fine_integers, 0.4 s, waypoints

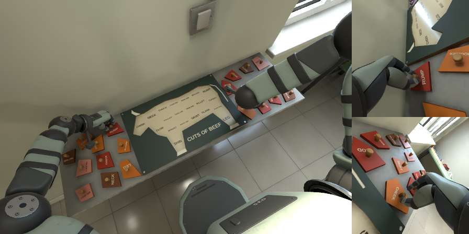R 405 -281 40, -1 0 -100, 18 -98 0, 13, tips 12 21 104, 13 57 105, 5 37 62, -9 34 55. L 594 283 29, 0 0 -100, -50 87 0, 4, tips 12 -26 105, 13 -49 106, 5 -37 62, -8 -34 55. Base. Camera 231 108 649, 40 -13 -91, -44 -90 -6
40494,-28143,3984,31255,2773,-97,1314,1213,2129,10422,1261,5749,10499,535,3658,6235,-873,3400,5547,59418,28316,2854,8075,-30319,-54,391,1244,-2626,10465,1313,-4891,10632,517,-3665,6240,-820,-3378,5548,0,0,0

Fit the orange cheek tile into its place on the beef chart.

40514,-28110,3982,31252,2773,-101,1297,1223,2121,10424,1274,5761,10477,531,3655,6241,-873,3400,5557,59429,27556,6006,7948,-30322,-53,177,1242,-2804,10423,1302,-4695,10493,517,-3665,6040,-820,-3378,5348,-10,5,-1
